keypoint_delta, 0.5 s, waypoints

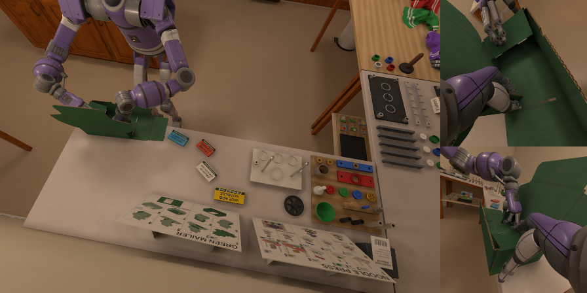R -606 945 618, 42 91 2, 69 -31 -65, 96, tips 16 -12 123, 21 106 124, 4 107 125, -13 107 121. L -423 979 542, 25 97 -4, 95 -24 19, 19, tips 14 -40 123, 21 -53 121, 3 -95 124, -12 -72 122. Base. Camera 1826, 5 91 42, 100 -5 0

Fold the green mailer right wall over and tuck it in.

R498509513491504424482504495t499516501i500482501m500485500r501498500 L500516500496500504524495509t504484494i499512494m500499503r500499500 B500500500
